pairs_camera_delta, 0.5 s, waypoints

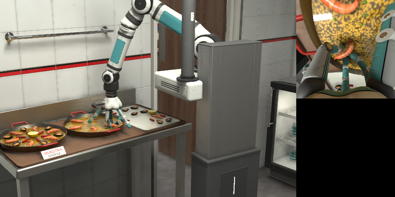R -185 133 2076, 1 97 26, 37 -24 90, 28, tips 0 -22 147, 112 -37 130, 13 17 147, -13 18 147, -112 -36 130. Base. Camera 705, 0 -97 -26

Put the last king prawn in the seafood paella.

position x=+16 y=-31 z=+5 rotation rx=+0.0 ry=-0.5 rz=+0.0 grip=+1 thumb thumb_x=+0 thumb_y=+0 thumb_z=+0 index index_x=+2 index_y=-1 index_z=-2 middle middle_x=+1 middle_y=+1 middle_z=+0 ring ring_x=-1 ring_y=+1 ring_z=+0 little little_x=-1 little_y=+0 little_z=-1 | base forward=+0 left=+0 turn_left=+0.0
